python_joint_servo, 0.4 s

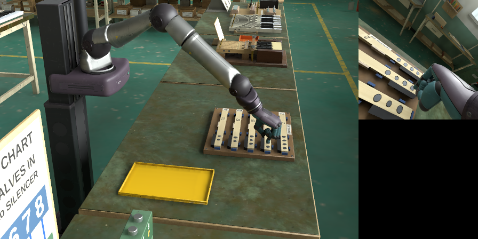R joints 22 67 7 59 19 20 -37, 750 -175 877, 0 0 -100, 100 0 0, 0, tips 21 44 80, 18 46 124, 6 43 75, -10 40 66, -22 39 59. Torso joints 739. Base. Camera 697 -1620 1621, -17 89 -42, 98 18 0
arm.servo_j([0.375, 1.170, 0.114, 1.035, 0.336, 0.345, -0.646])
arm.gripper.move(0.000)
arm.move_thumb(0.021, 0.044, 0.080)
arm.move_index(0.018, 0.046, 0.124)
arm.move_middle(0.006, 0.043, 0.075)
arm.move_ring(-0.010, 0.040, 0.066)
arm.move_little(-0.022, 0.039, 0.059)
torso.move(0.739)
base.move(0.000, 0.000, 0.000)

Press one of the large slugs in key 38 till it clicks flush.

arm.servo_j([0.355, 1.075, 0.138, 1.245, 0.345, 0.219, -0.643])
arm.move_thumb(0.021, 0.045, 0.080)
arm.move_index(0.017, 0.048, 0.124)
arm.move_middle(0.006, 0.043, 0.074)
